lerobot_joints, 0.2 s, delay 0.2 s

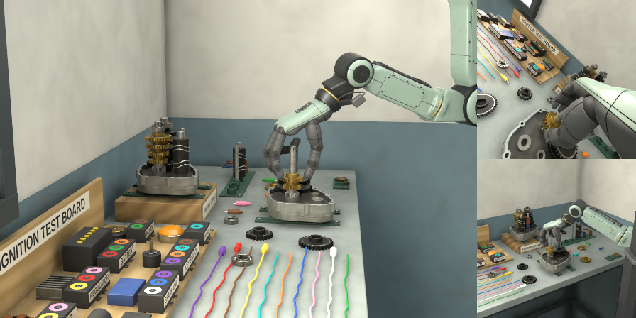R joints -57 -12 124 -10 -73 15, 323 344 118, 4 4 -100, 74 67 6, 47, tips 20 23 149, 31 89 150, 8 89 150, -14 49 79. Torso joints 788. Base. Camera -442 1618 457, 57 -79 -21, -81 -58 0
{"j1.pos": -56.7, "j2.pos": -11.9, "j3.pos": 123.9, "j4.pos": -9.8, "j5.pos": -72.7, "j6.pos": 14.5, "grip.pos": 41, "thumb_x.pos": 19.5, "thumb_y.pos": 22.8, "thumb_z.pos": 149.0, "index_x.pos": 31.1, "index_y.pos": 88.8, "index_z.pos": 149.7, "middle_x.pos": 8.0, "middle_y.pos": 89.0, "middle_z.pos": 150.3, "ring_x.pos": -13.6, "ring_y.pos": 48.7, "ring_z.pos": 79.3, "t1.pos": 788.3, "forward.pos": 0.0, "left.pos": 0.0, "turn_left.pos": 0.0}

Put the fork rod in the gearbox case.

{"j1.pos": -56.7, "j2.pos": -9.5, "j3.pos": 130.0, "j4.pos": -9.5, "j5.pos": -81.1, "j6.pos": 13.1, "grip.pos": 41, "thumb_x.pos": 19.4, "thumb_y.pos": 23.2, "thumb_z.pos": 149.0, "index_x.pos": 31.1, "index_y.pos": 88.5, "index_z.pos": 149.7, "middle_x.pos": 8.0, "middle_y.pos": 88.9, "middle_z.pos": 150.4, "ring_x.pos": -13.6, "ring_y.pos": 48.7, "ring_z.pos": 79.4, "t1.pos": 788.3, "forward.pos": -0.2, "left.pos": 0.0, "turn_left.pos": 0.0}
